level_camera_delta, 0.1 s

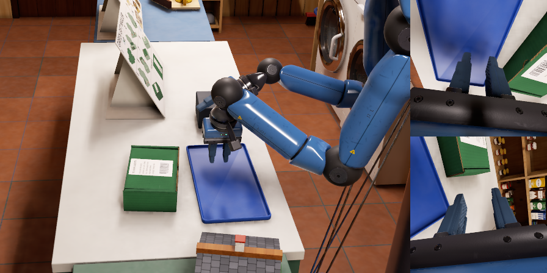R 31 874 1581, -81 47 -35, -50 -87 0, 40. L 67 902 1405, -4 96 26, -99 0 -14, 26. Base. Camera 1017, 2 51 86, 100 -3 0

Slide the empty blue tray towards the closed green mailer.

R500500500500500500500 L504496498500500499500 B500500500
